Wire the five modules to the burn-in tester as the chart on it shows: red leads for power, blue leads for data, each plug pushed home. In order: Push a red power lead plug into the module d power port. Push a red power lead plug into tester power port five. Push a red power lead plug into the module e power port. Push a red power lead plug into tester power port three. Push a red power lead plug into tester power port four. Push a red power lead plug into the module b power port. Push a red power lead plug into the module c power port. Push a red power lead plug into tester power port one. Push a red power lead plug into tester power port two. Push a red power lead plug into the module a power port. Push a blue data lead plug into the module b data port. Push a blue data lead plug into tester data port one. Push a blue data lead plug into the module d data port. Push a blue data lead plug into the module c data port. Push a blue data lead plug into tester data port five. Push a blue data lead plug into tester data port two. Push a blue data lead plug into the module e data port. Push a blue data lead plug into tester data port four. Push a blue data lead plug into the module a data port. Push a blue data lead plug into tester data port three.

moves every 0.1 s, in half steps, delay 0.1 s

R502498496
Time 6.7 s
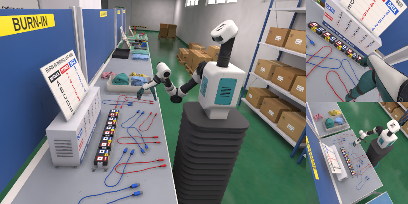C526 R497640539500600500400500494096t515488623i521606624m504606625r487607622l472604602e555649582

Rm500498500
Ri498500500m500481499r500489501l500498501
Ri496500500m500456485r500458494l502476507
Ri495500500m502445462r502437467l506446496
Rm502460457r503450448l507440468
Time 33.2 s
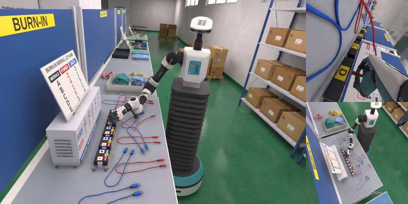C526 R433679524408539492507494400000t515537606i518558608m507545562r490544555l478542551e501655626

hold
hold
hold
R499514502
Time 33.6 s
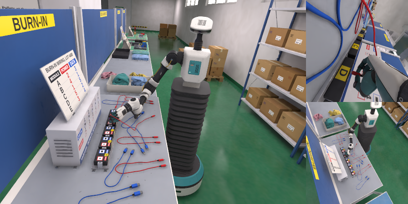C526 R433680524408539491507494400000t515538606i518558608m507545562r490544555l478542551e501655626

R499516502
R499516502
hold
R499512502
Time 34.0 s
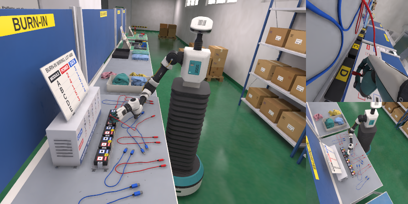C526 R433681524408539491507494400000t515538605i518558608m507545562r490544555l478542551e501655626

R501508503502500501500
hold
hold
R501502503
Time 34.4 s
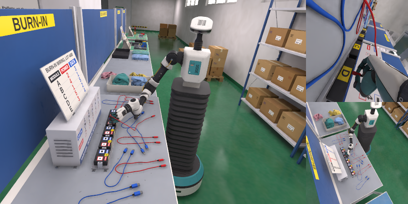C526 R433681524408539491507494400000t515538605i518558608m507545562r490544555l478542551e501655626

R502498501
R502494501
R502490501
hold
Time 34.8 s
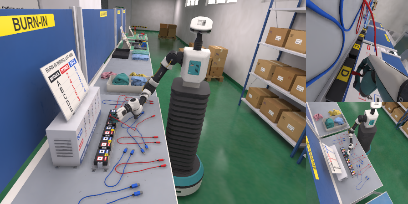C526 R433680524408539492507495400000t516537606i518558608m507545562r490544555l478542551e501655626

R503492499t503515491i503484490
Rt503517490i504483489
hold
hold
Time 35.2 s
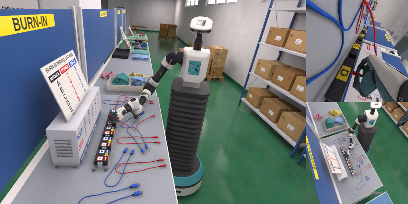C526 R433680524408539492507495400000t517537606i518557608m507545562r490544555l478542551e501655626

Rt502509495i502491495
R502496501t501500500i501500500
Rt500498500i500502500
R502496501t500496500i500504500
R508494502t500492500i499509499m500499503r500499502l500499501
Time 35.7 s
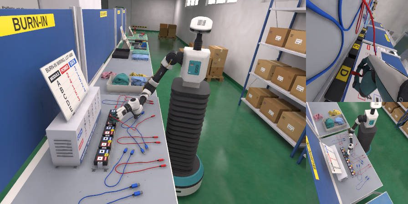C526 R433680524408539492507495400001t517536606i519559609m507545562r490544555l478542551e501655626

R517492502t500491501i498509499m500499507r500497504l501497503
R531490501t501495501i499505500m500498507r500498504l500498505
R542486502t500498500m500500506r500499507
R557482504i500499500m500500505r500499505l500500502
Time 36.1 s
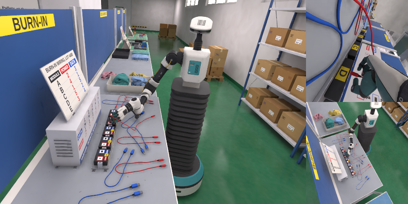C526 R437679525408539492507495400013t517527607i517568608m507543569r490541560l478539555e504656628

R570480506r500499505l501500502
R586476506r500500502
R593470510501500498500m500500501r500500502l501500503
R580462525509502487500t501503499i501497499r500501500l500500502
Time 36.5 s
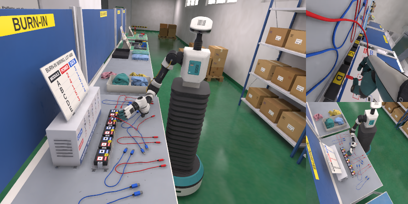C526 R448676526408539492507495400013t517527606i517567608m507543573r490540565l479539557e511660629

R556456540517504473500t500501500i500499500r500500501l500500502
R532458545527504460500t500503499i500497499r500500499l500500501
R517468544532504454500t500499500i499500500r500499500
R511476534531502455500t500502499i500498499r500500499
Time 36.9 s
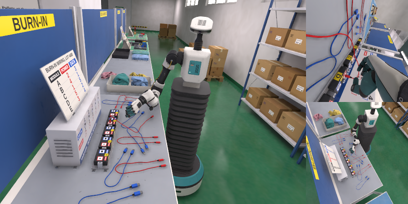C526 R461669533415553498505503400010t517529606i518565607m507543574r490540566l479539559e515661631

R512484525526504464500t500500501i500501501r500500501
R512488516519504474500t500500501
R511490508512502482500
hold
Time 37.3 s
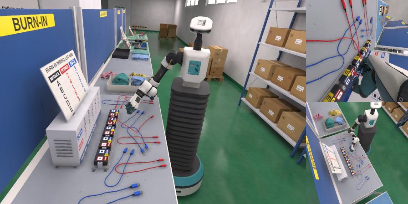C526 R463667539432572511506520402010t517529606i518565608m507543574r490540566l479539560e501655628

hold
hold
hold
B505504493
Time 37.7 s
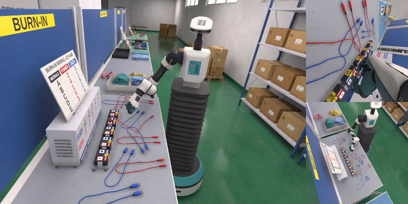C526 R464666539434574512507522403010t517529607i518565608m507543574r490540566l479539560e500654628

B514511480
R506498494502500501500 B524519465
B533527452
B541533442
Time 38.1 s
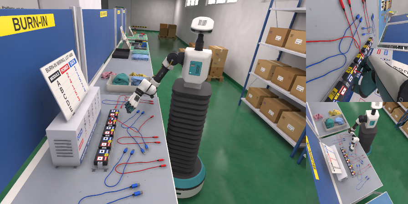C526 R462666542435574517500522402010t517529607i518565608m507543574r490540566l479539560e505655626

B546536434
B550538428
B551538427
B550538429
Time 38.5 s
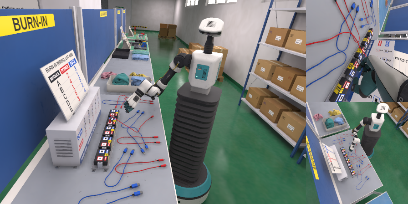C526 R461666543439574530480522404010t517529607i518565608m507543574r490540566l479539560e519655619

B547536434
B540531443
B533525453
B524519465
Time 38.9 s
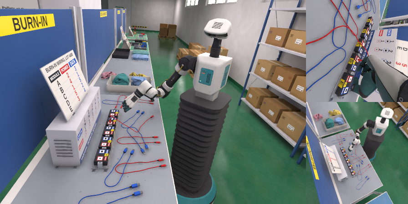C526 R460666546446574540463522410010t517529607i518565608m507543574r490540566l479539560e530654611

B514512479
hold
hold
hold
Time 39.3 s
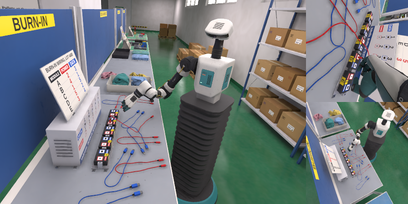C526 R459666547448574543458522412010t517529607i518565608m507543574r490540566l479539560e534654608

hold
hold
hold
hold
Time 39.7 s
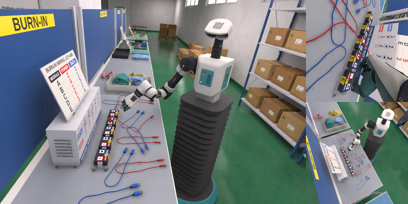C526 R459666548448574543459522412010t517529607i518565608m507543574r490540566l479539560e534655607

hold
hold
R503502499501496494500
R504508497500490487500
